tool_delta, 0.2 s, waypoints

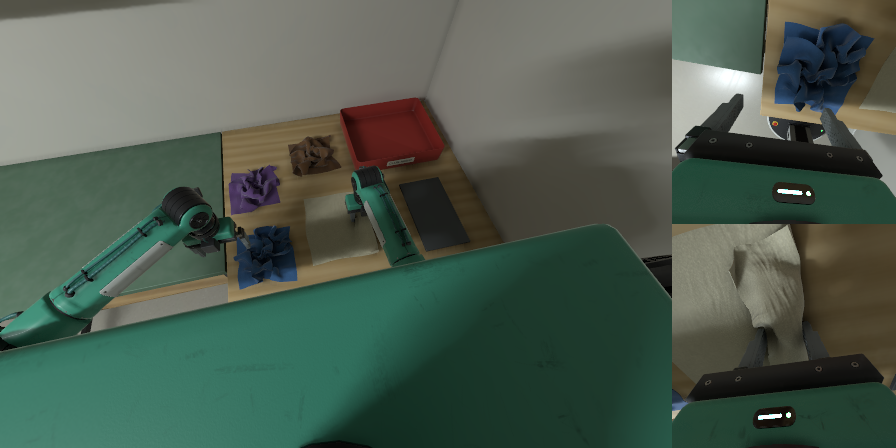R 88 816 454, -1 100 -1, 98 1 20, 49. L -302 672 274, -1 100 0, 98 1 21, 110. Base. Head -12 62. Camera 832, 0 89 46, 100 0 0

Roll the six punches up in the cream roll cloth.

R500503500500501500493 L500500500 B500500500
